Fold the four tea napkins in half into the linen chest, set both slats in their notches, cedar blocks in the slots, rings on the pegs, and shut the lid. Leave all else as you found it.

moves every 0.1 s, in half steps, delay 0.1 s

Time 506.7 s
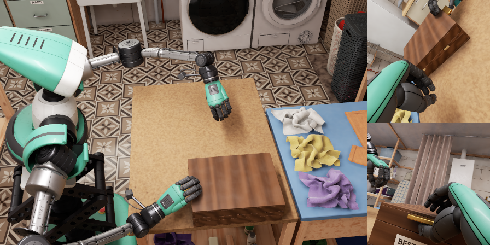C544 R497765456562542567553415504034t515523624i521572625m504572625r487572622l472574609e390737380 L524753528525597497489506599004t515462625i521444625m504443625r488443621l473441609e439719589

R478496480t500486500i500514500m500514500r500512500l500514500e479478498 L474490513t500514500i500487500m500488500r500492500l500489500
R474494478t500483500i500516500m500516500r500514500l500515499e477472498 L470490514t500517500i500484500m500484500r500489500l500489501
R473490476t500485500i500514500m500514500r500515499l500511497e473468497 L466488514t500517500i500483500m500483500r500487500l500485500
R471490473l500506498 L464488515t500517500i500483500m500482500r500481500l500481500
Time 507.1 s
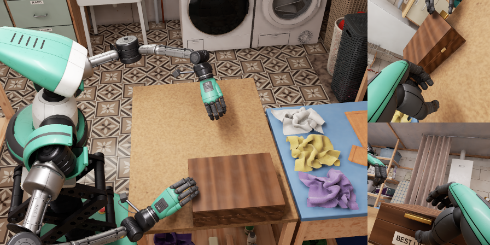C544 R492764451562542567553415504067t515506624i521588626m504588625r487587622l472592608e386733380 L519751530525597497489506599035t515479625i521428625m504428625r488432622l473428610e436719595

R472486470 L462486517t500515500i500486500m500485500r500486501l500484499
R474476470 L460482517m500491500r500487500
R476474468 L459482518l500497499
R476474468 L459482518
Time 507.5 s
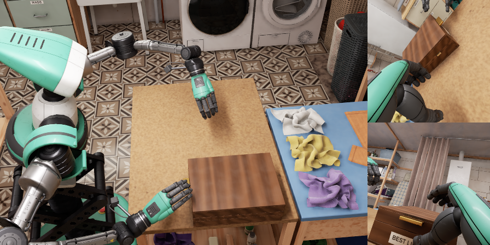C544 R486760445562542566553415504080t515499624i521594626m504594625r487595621l472595607e377728380 L511748534525597497489506599069t515495625i521411625m504411625r487413622l472410609e431718603

R478468469 L459482518
R484464470 L459482520
R491462471 L459482520
R493462475 L460480517e470488528
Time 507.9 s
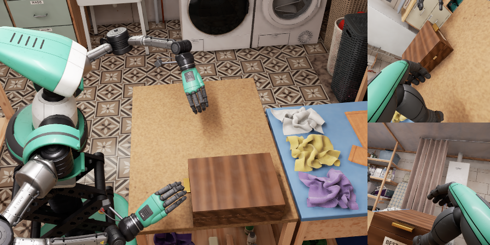C544 R482753439562542567553415504080t515499624i521594626m504594625r487595621l472595607e370721382 L502744538525597497489506599070t515496625i521411625m504411625r487410622l472409608e425718610

R494462477 L462480515
R494462479 L464482515
R496466480 L468484514
R497468482 L472484513
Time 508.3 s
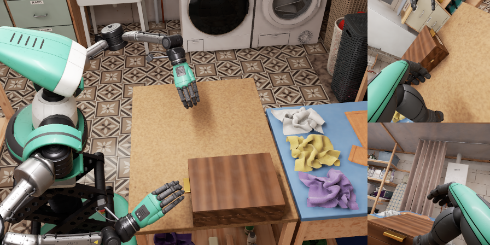C544 R481746434562542567553415504080t515499624i521594626m504594625r487595621l472595607e366716384 L494740541525597497489506599070t515496625i521411625m504411625r487410622l472409608e419716615

R497474482 L475486511
R497478486 L477490510
R499486492 L487494506
hold
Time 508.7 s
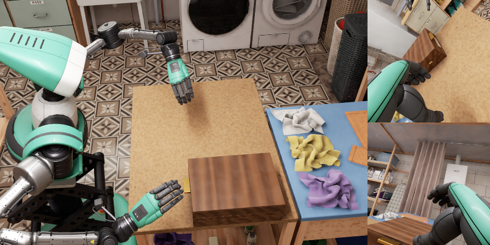C544 R481740431562542567553415504080t515499624i521594626m504594625r487595621l472595607e363713386 L489738544525597497489506599070t515496625i521411625m504411625r487410622l472409608e415715618

hold
hold
hold
hold
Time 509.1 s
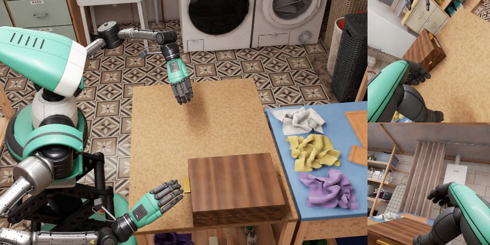C544 R481740430562542567553415504080t515499624i521594626m504594625r487595621l472595607e363712386 L489738543524597497489506599070t515496625i521411625m504411625r487410622l472409608e415715619

hold
hold
hold
hold
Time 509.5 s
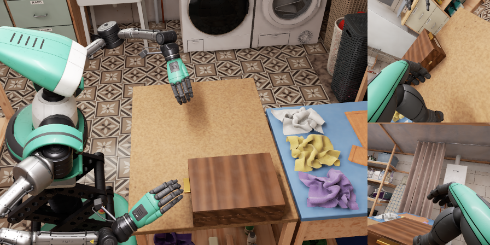C544 R481740430562542567553415504080t515499624i521594626m504594625r487595621l472595607e363712386 L489738543524597497489506599070t515496625i521411625m504411625r487410622l472409608e415715619

hold
hold
hold
hold
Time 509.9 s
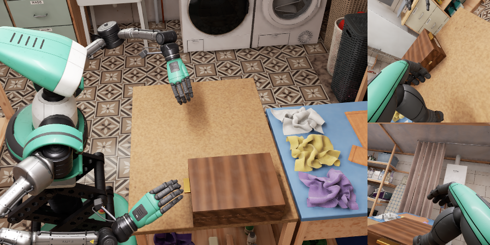C544 R481740430562541567553415504080t515499624i521594626m504594625r487595621l472595607e363712386 L489738543524597497489506599070t515496625i521411625m504411625r487410622l472409608e415715619

done
